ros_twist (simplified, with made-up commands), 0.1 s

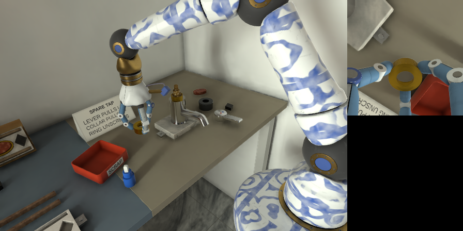R 519 178 80, 1 -1 -100, -26 97 -1, 43, tips 0 -29 146, 25 15 146, -26 15 146. Base. Camera -7 458 473, 67 -52 -53, -66 -75 -9

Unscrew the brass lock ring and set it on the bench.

twist: {linear: {x: -0.001, y: 0.001, z: -0.152}, angular: {x: 0.00, y: 0.00, z: 0.00}}
gripper: {position: 0.028}
thumb: {thumb_x: 0.000, thumb_y: 0.000, thumb_z: 0.000}
index: {index_x: 0.000, index_y: 0.000, index_z: 0.000}
middle: {middle_x: 0.000, middle_y: 0.000, middle_z: 0.000}
cmd_vel: {linear: {x: 0.000, y: 0.000}, angular: {z: 0.00}}
